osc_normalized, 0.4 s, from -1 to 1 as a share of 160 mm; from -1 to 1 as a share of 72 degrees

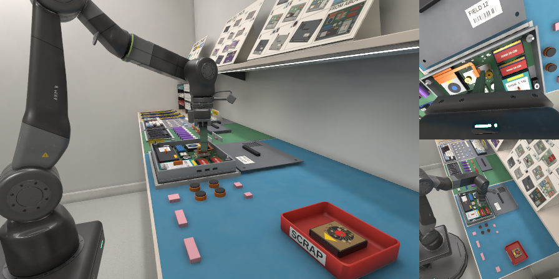R 498 90 61, 0 0 -100, -30 -95 0, 17. Base. Camera 322 -582 256, 27 93 -24, 96 -29 -3

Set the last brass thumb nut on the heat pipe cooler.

[0.001, -0.001, -0.065, 0.000, 0.000, 0.000, 0.78, 0.000, 0.000, 0.000]
